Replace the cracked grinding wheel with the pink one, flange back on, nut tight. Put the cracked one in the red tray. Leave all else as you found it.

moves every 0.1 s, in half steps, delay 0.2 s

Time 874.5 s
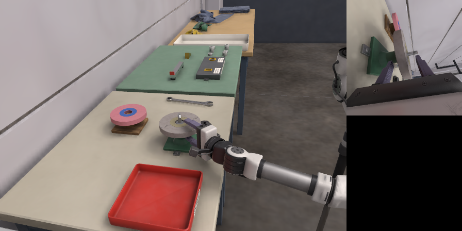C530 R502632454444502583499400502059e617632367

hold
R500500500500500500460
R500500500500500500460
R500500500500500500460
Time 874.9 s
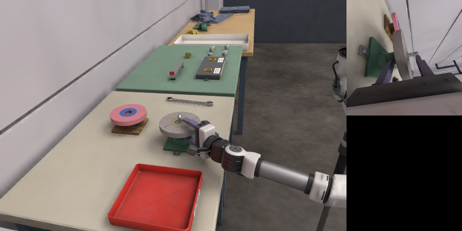C530 R501632455444502583499400502059e616631367

R500500500500500500460
R500500500500500500461
hold
hold
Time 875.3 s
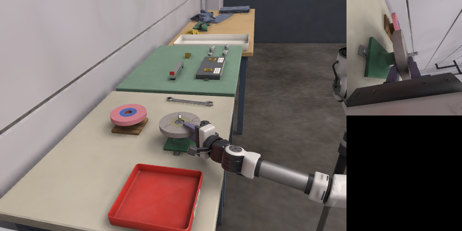C530 R501632455444502583499400502020e616632367

hold
hold
hold
Re497474491
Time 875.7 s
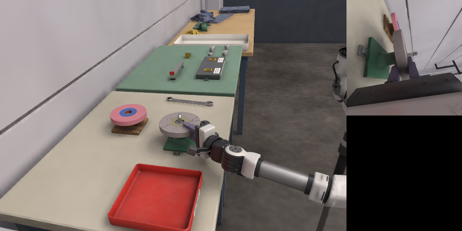C530 R501632455444501583499400501020e616633367

Re494456484
Re489446483
Re489444483
Re487446487
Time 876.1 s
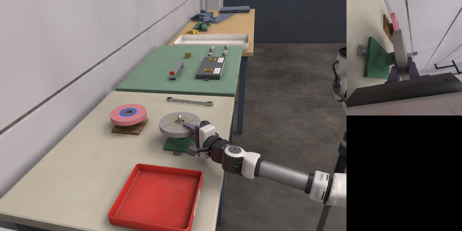C530 R501632455444501583499400501020e615629366

Re489448488
R500502500496500499500e487450491
R500498500e491456492
R500492500e497470493
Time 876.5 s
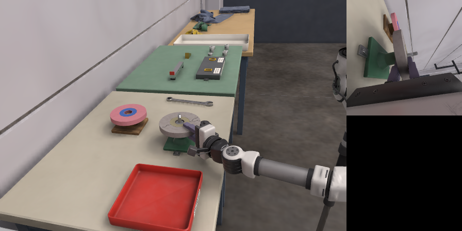C530 R501632455444501583499400500020e614621364

R500478500
R500460500
R500438500
R499430497
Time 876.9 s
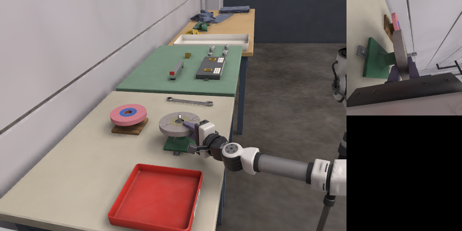C530 R501628455444504583498400504020e612612362

R494430479505496503500
R486438460506492502500
R478454442507480497500
R474472437508470496500
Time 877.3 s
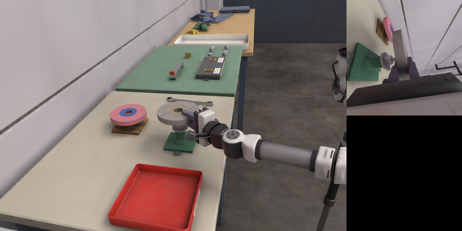C530 R500617452443503582498400503020e613605361

R475484433508464496500
R475490433508464496500
R476494431505462496500
R475496433505462496500
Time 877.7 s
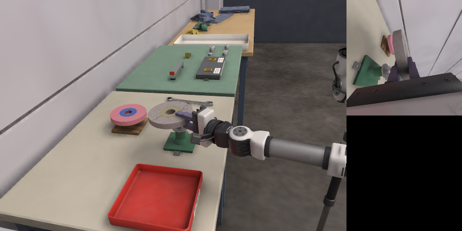C530 R495612440427504568494400499020e618602360

R476498431503462495500
R476500434502464494500
R478502435500464493500
R480504436498464492500e500496500
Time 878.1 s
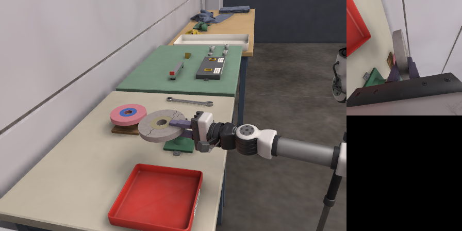C530 R489613424410508543488401495020e623602359

R481506437497464491500e494492501
R484506441497466491500e487484501
R485508447498466489500e483474503
R485510450496466488500e478476505
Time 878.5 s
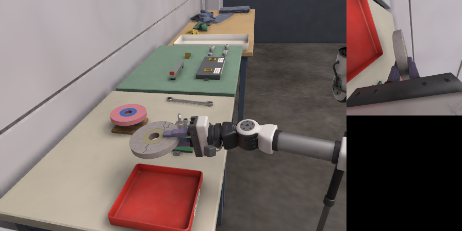C530 R485615413404516522482402493020e622599359

R488508453496466488500e471472507
R490510453496466488500e467472510
R492514458497466486500e465476510
R492514461498466484500e461478512
